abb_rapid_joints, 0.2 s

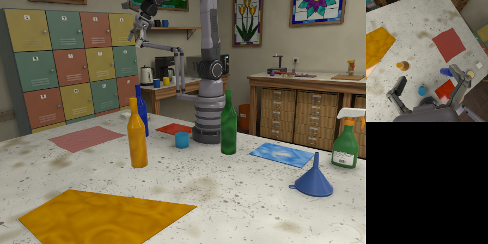R joints 9 -3 110 -26 51 -160, 353 -121 477, 34 -39 -86, -32 -90 28, 92. Camera 1031 778 481, -69 -66 -29, -68 74 -5
MoveAbsJ [8.6,-3.2,110.4,-25.6,51.1,-160.5], vmax, fine, tool0;
g_MoveTo 92.0;

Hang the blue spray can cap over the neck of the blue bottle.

g_MoveTo 88.0;
